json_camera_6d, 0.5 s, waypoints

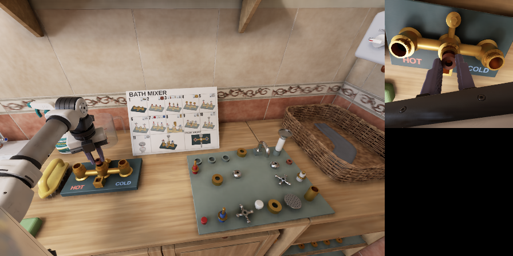R -359 118 637, -1 80 61, 88 -28 37, 22. Base. Head 28 37. Camera 1474, 0 -80 -61
{"arm": {"position": [-0.359, 0.118, 0.637], "rotation": [-0.466, -0.539, 0.702, 0.885, -0.277, 0.374], "gripper": 0.022}, "base": [0.000, 0.000, 0.000], "head": [0.487, 0.651]}

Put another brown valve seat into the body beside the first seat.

{"arm": {"position": [-0.360, 0.130, 0.647], "rotation": [-0.466, -0.539, 0.702, 0.885, -0.278, 0.374], "gripper": 0.000}, "base": [0.000, 0.000, 0.000], "head": [0.486, 0.651]}
